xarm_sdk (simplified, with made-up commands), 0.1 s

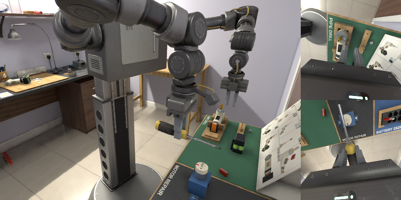R 472 -152 986, 0 -1 -100, 26 -97 0, 26. L 441 294 932, 0 0 -100, 97 26 0, 20. Base. Camera 744 -547 1291, -65 65 -39, 70 71 1
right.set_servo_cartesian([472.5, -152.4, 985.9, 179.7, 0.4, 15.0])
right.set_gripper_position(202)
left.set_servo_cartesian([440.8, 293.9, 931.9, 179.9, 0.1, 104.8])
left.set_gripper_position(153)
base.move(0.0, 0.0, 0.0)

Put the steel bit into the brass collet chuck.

right.set_servo_cartesian([485.0, -99.0, 963.7, 179.8, 0.2, 15.0])
right.set_gripper_position(3)
left.set_servo_cartesian([491.9, 287.5, 904.6, 179.9, 0.1, 104.8])
